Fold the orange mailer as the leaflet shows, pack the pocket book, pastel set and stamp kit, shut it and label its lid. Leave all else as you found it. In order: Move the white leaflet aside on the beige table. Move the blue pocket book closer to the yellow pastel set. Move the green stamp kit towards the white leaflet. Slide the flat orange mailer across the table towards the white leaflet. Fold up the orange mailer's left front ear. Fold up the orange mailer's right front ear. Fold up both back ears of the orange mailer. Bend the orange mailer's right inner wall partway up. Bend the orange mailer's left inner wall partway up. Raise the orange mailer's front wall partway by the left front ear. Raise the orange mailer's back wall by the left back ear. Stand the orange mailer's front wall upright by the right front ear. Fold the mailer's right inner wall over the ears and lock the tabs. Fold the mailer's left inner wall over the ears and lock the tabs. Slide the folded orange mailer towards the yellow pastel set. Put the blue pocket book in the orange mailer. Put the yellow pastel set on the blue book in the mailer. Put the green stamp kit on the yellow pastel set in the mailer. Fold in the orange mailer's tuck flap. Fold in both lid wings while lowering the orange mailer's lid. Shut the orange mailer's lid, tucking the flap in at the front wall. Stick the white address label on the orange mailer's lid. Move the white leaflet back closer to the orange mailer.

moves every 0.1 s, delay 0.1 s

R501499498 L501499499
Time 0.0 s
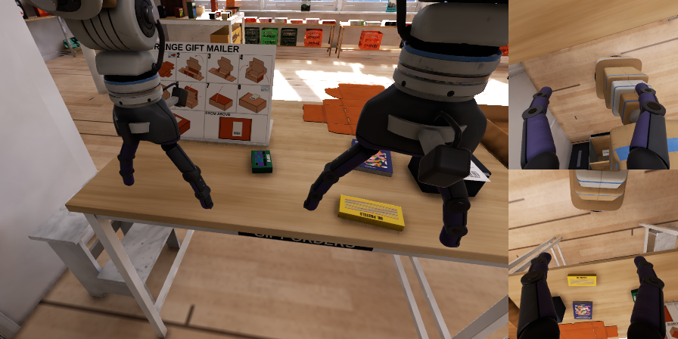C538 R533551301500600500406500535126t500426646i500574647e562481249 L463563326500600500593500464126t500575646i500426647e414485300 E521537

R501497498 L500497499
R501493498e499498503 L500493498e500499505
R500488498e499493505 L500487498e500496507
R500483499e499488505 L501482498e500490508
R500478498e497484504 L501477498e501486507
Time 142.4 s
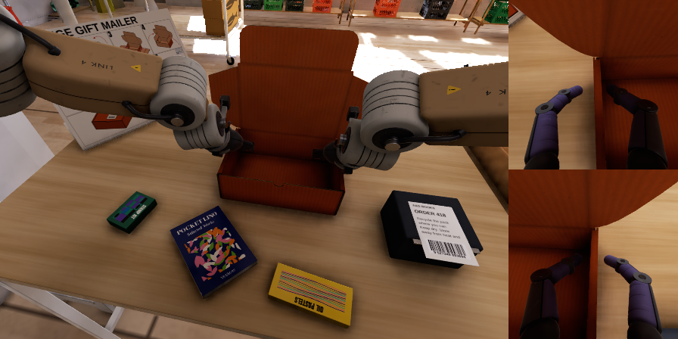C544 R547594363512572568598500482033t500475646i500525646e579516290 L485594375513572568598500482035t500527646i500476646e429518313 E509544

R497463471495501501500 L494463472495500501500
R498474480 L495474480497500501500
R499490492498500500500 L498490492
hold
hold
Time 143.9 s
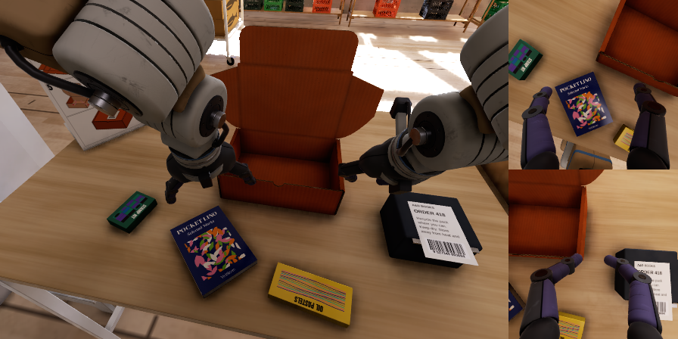C544 R549576327508584554599500484033t500475646i500525646e587492275 L479582324494593536595494530126t500573647i500426647e437490298 E509544

R502495479 L501518473504480506500
L500507488
R498499499 L499500498500498500500
hold
hold
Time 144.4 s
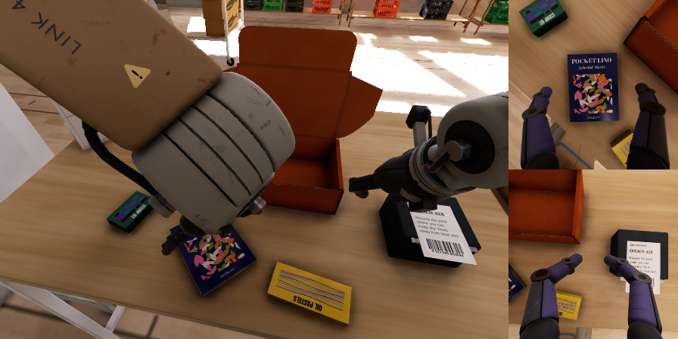C544 R550575318508586550599500484033t500475646i500525646e588489272 L478591313476591535583500556126t500574646i500426647e454492295 E509544

hold
hold
L499512499t500497501i500505502
L498524499t500487504i500520505
L499527499t500496501i500507502
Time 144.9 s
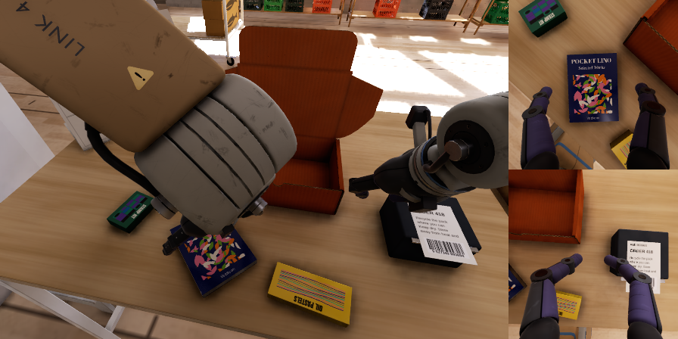C544 R550575318508586550599500484033t500475646i500525646e588489272 L478592313476590535583499556126t500574646i500427647e455493295 E509544

L499524499500500500500t500486503i500522504
L499519498t500501499i500499499
L499514498t500490502i500515502
L500508499t500509497i500488496
Lt500509496i500487495
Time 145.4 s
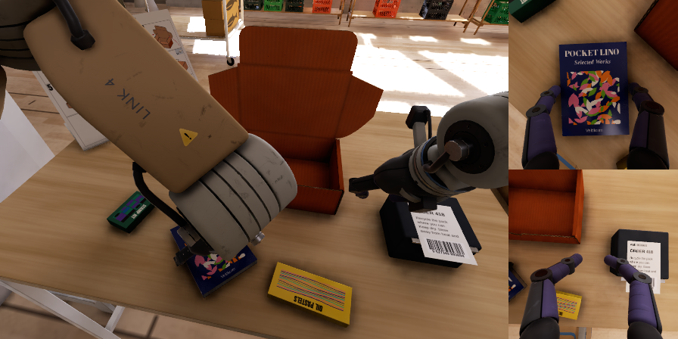C544 R550575318508586550599500484033t500475646i500525646e588489272 L478604313476590535583500556107t500564649i500440650e460502299 E509544

Lt500510496i500485495
Lt500503498i500493497
Lt500499500i500499500
Li500503501
hold
hold
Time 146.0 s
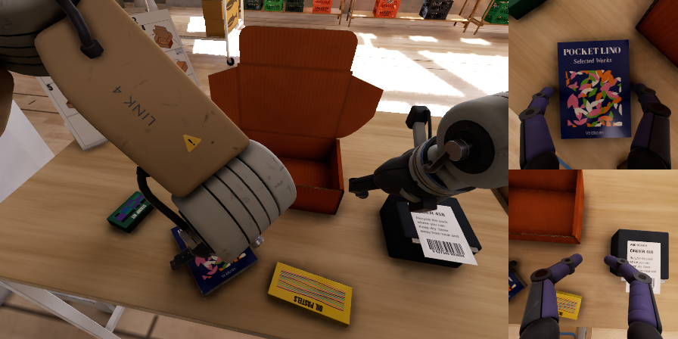C544 R550575318508587549599500484033t500475646i500525646e588489272 L478605313476591535583500556125t500571646i500429646e460502299 E509544

L498499499
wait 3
Lt500495500i500505500
hold
Lt500495500i500505500
Lt500497500i500505500
Lt500497500i500505500
Lt500502500i500505500
Li500505500
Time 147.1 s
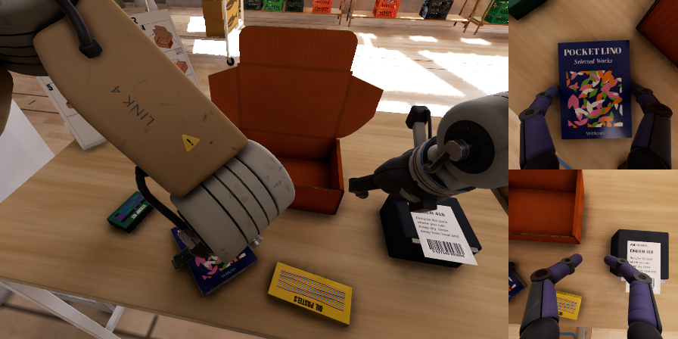C544 R550575318508587549599500484033t500475646i500525646e588489272 L478605313476590535583500556109t500564646i500439647e460502299 E509544

Lt500501500i500501500
Lt500492502i500509502
L500498499t500485503i500518502
Lt500480502i500527500
Li500527500
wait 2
L499494499
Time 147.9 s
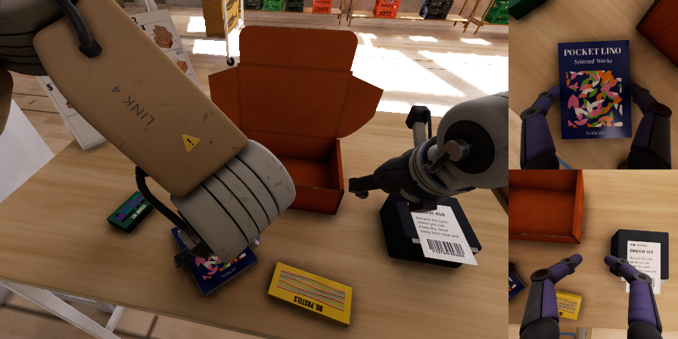C544 R550575318508587549599500484033t500475646i500525646e588489272 L478605313476591535583500556104t500563646i500442647e460502299 E509544

L499486499
L499475499
L499465499
L500468498
L499482498
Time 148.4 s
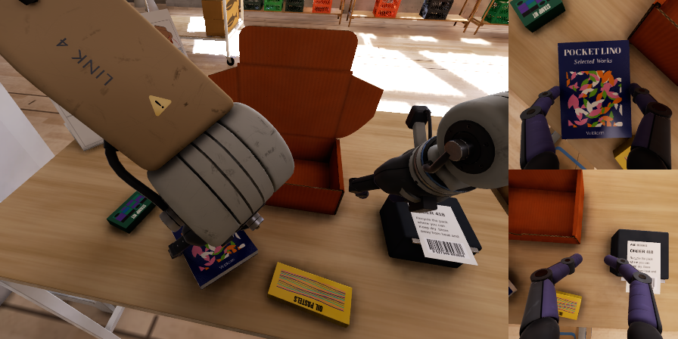C544 R550575318508587549599500484033t500475646i500525646e588489272 L478594313476591535583500556104t500563646i500442647e456496297 E509544

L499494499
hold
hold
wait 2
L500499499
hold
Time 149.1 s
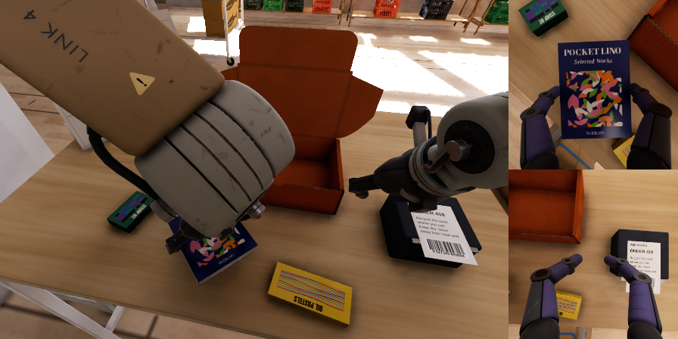C544 R550575318508587549599500484033t500475646i500525646e588489272 L478592313476591535583500556104t500563646i500442647e455493295 E509544

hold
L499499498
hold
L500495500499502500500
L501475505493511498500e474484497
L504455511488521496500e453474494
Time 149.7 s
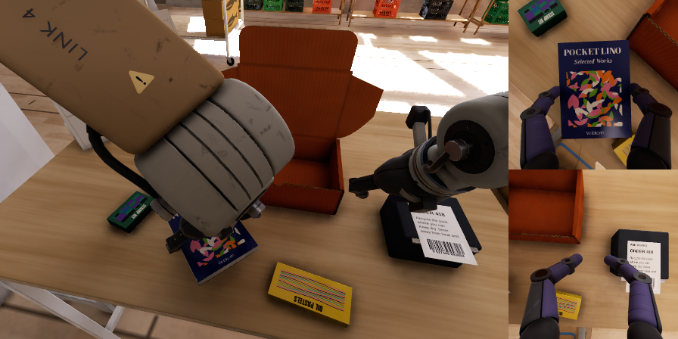C544 R550575318508587549599500484033t500475646i500525646e588489272 L478591313477591534584501554104t500563646i500442647e455493295 E509544

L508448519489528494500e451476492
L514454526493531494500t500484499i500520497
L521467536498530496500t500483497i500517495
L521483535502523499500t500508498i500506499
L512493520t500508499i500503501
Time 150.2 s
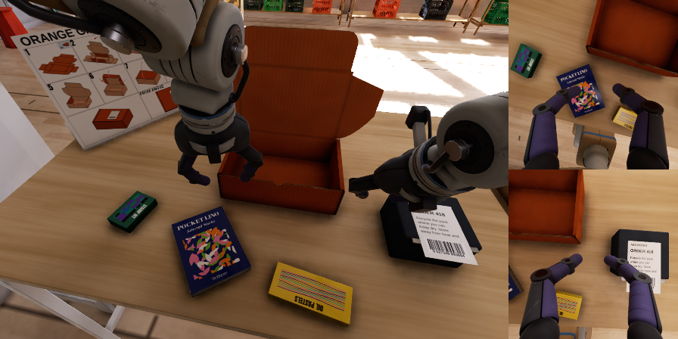C544 R550575318508586550599500484033t500475646i500525646e589489272 L486570326499596527600498509043t500536646i500476644e437484292 E509544

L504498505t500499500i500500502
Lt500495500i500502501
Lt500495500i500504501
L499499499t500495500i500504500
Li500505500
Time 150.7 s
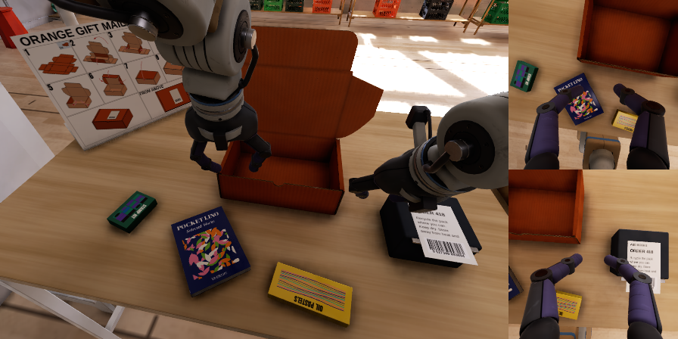C544 R550575318508586550599500484033t500475646i500525646e589489272 L488569329500596529600499503045t500540646i500478647e438484293 E509544

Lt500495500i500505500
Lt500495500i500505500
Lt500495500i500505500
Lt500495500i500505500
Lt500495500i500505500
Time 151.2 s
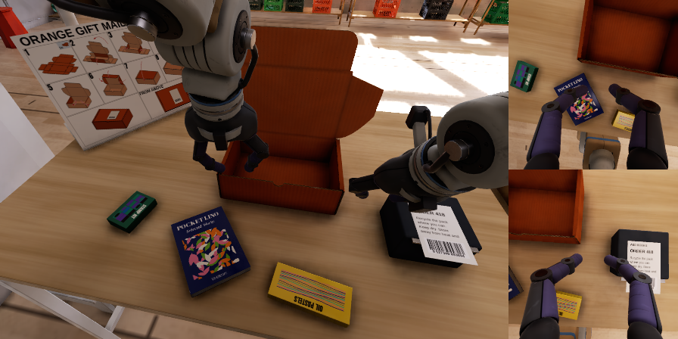C544 R550575318508587549599500484033t500475646i500525646e589489272 L488569329500596529600499503030t500532646i500485647e438484293 E509544

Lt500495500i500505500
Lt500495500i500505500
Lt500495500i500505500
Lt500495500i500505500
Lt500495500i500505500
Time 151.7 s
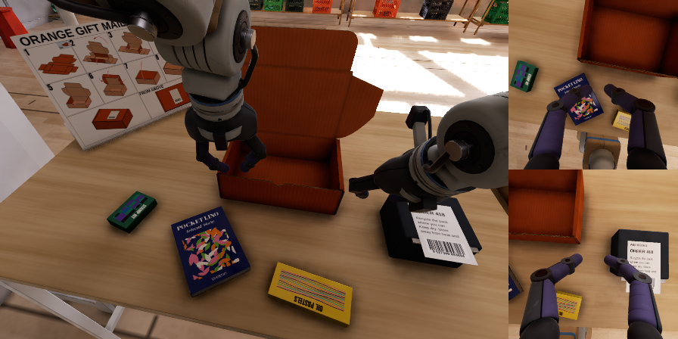C544 R550575318508587549599500484033t500475646i500525646e589489272 L488569329500596529600499503016t500524646i500492647e438484293 E509544

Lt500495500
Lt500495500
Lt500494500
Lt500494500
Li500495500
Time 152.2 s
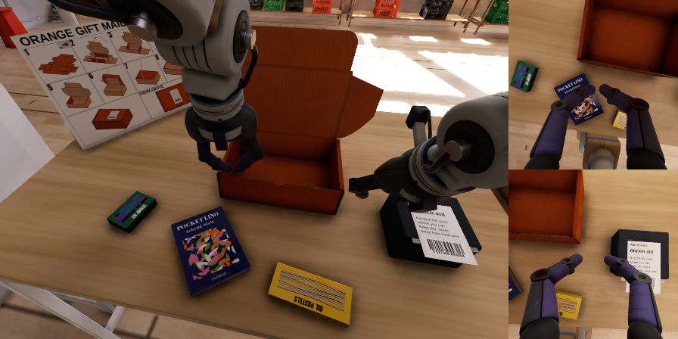C544 R550575318508587549599500484033t500475646i500525646e589489272 L488569329500596529600499503004t500516646i500496647e438484293 E509544

L496506493501496500500t500510500i500480500
L491516485503490500500t500523500i500468500
L487523479505486501500t500533500i500461500
L486525478505485501500t500537500i500459500
L486525478505485502500t500539499i500459499
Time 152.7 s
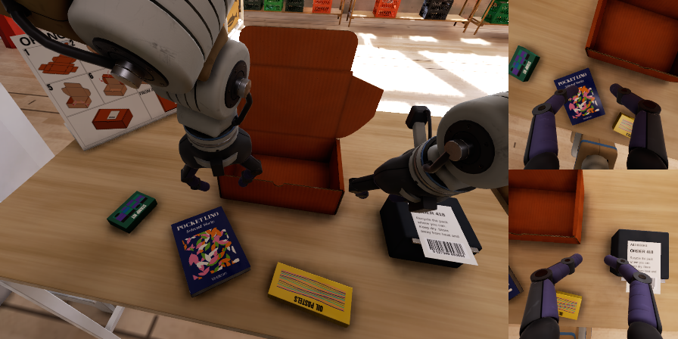C544 R550575318508587549599500484033t500475646i500525646e589489272 L484576324495594534599499517060t500540647i500463648e439486294 E509544

L486525479504485502500t500524500
L486526478504485502500
L487525478504485502500t500505499
L490517484503489502500t500504499
L495507492t500503499
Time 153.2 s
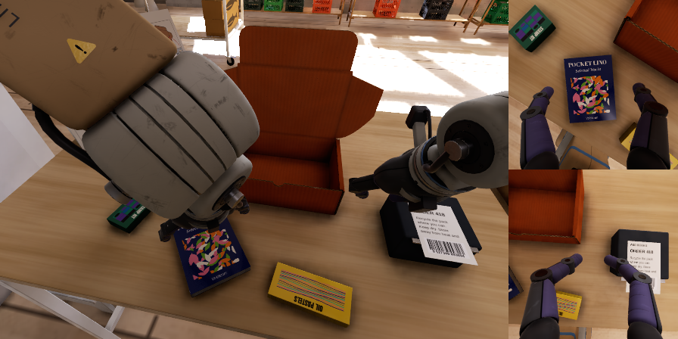C544 R550575318508587549599500484033t500475646i500525646e589489272 L477590313483591538591500542126t500572646i500429647e449490296 E509544

Lt500500499
L499499499500500500500t500499500
hold
Lt500498500i500502500
L500507499t500495502i500505502
L499520499t500498500i500501500
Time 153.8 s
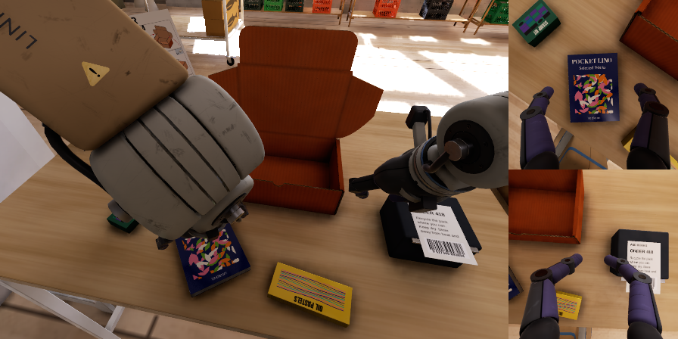C544 R550575318508587549599500484033t500475646i500525646e588489272 L477591313482591538590500544126t500572646i500429647e451492296 E509544

L499526499e513518508
L499525499e512517507
L499520499
L499515498
L499509499
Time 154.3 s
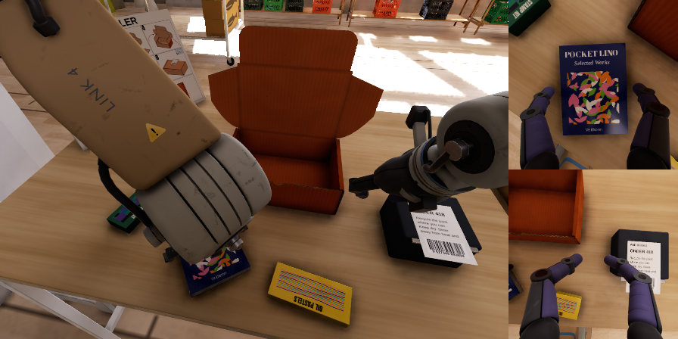C544 R550575318508587549599500484033t500475646i500525646e588489272 L476603313481591538590500544124t500570646i500430647e456499299 E509544

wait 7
Lt500495500i500505500
hold
Lt500495500i500505500
Lt500497500i500505500
Lt500498500i500505500
Lt500498500i500504500
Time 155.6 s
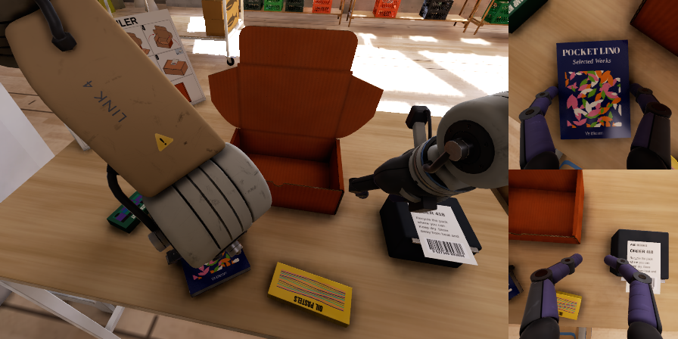C544 R550575318508587549599500484033t500475646i500525646e588489272 L476605313482591538590500544109t500564646i500438647e457501300 E509544

Lt500497500i500504500
Lt500497500i500499500
Lt500496501i500509501
Lt500488502i500522502
Lt500480502i500535500
Lt500478502i500534500
Lt500476501i500534499
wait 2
Li500534499
L500497499
L500490499
L499479499
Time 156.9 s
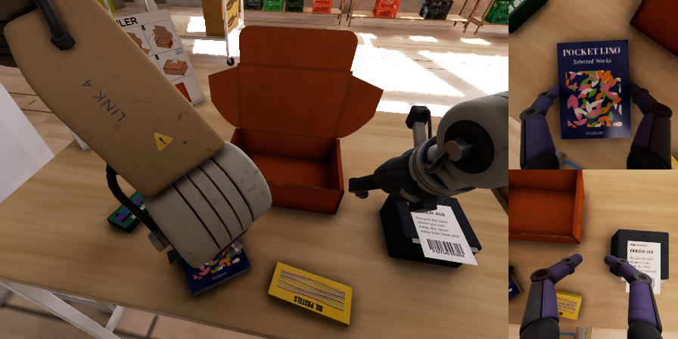C544 R550575318508587549599500484033t500475646i500525646e588489272 L476604313482591538590500544104t500561646i500441647e457501300 E509544

L499467499
L499464499
L499476499
hold
hold
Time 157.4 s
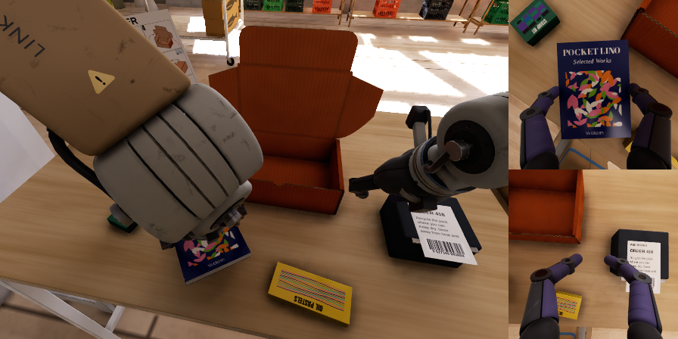C544 R550575318508586550599500484033t500475646i500525646e589489272 L476592313482591538590500543104t500561646i500441647e451492296 E509544

hold
L500498499
hold
L501484503495505499500
L502465509489512497500
L504453517487517495500e450480495
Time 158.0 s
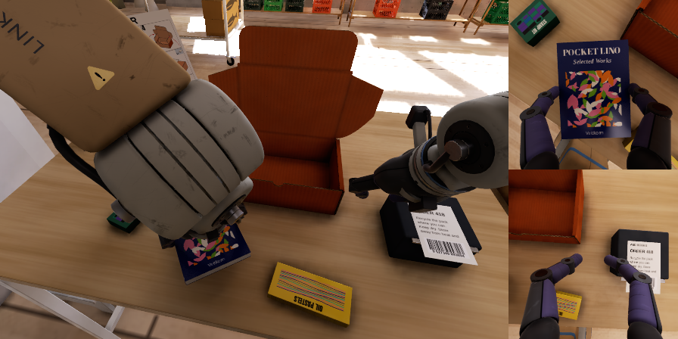C544 R550575318508587549599500484033t500475646i500525646e588489272 L477590313483592536591501542104t500561646i500441647e449491296 E509544

L507455522489519495500e461485493
L513462528494519496500
L519471533498518498500
L525481537501517498500
L530490538503516497500
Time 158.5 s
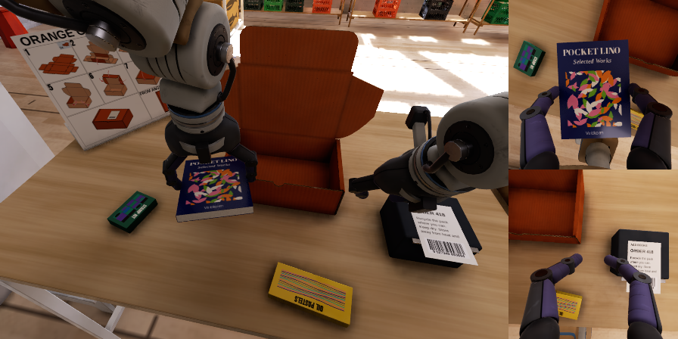C544 R550575318508586549599499484033t500475646i500525646e589489272 L483570326498597524599499511104t500561646i500441647e434485294 E509544

L531499538504514497500
L531506537505511497500
L530513536507508498500
L529517536508507500500
L529520535510506501500
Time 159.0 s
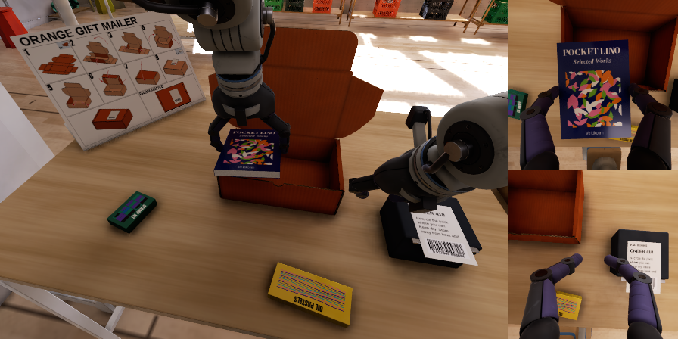C544 R550575318508586549599500484033t500475646i500525646e588489272 L498571345508595529599495489104t500561646i500441647e446491297 E509544

L529521533512505502500
L521516522510503502500
Le512515503
L501500500
hold
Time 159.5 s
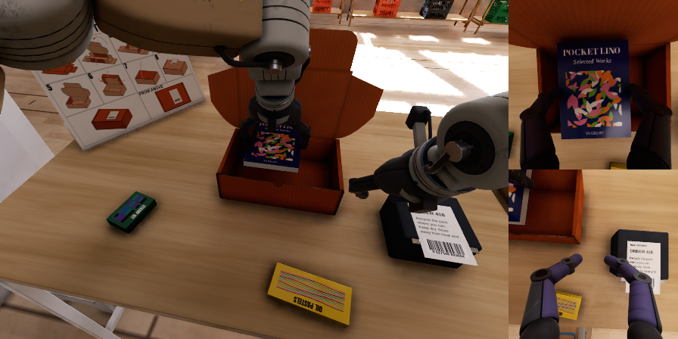C544 R550575318508587549599500484033t500475646i500525646e588488272 L509579360507591541598501481104t500561646i500441647e460502299 E509544

hold
hold
L499499498
L498502498
L498513498e498512508
